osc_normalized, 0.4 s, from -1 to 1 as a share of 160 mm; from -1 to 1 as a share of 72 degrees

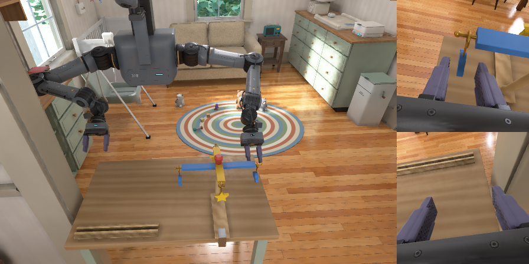R 505 -219 208, 82 -1 -57, 0 -100 1, 82. L 624 492 195, 84 0 -55, 0 -100 0, 38. Base. Camera 1426 234 937, -81 2 -58, 5 100 -3

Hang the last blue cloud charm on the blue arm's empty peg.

[0.000, 0.000, 0.000, 0.000, 0.000, 0.000, -0.74, -0.454, 0.002, 0.399, 0.000, 0.000, 0.000, 0.19, 0.000, 0.000, 0.000]
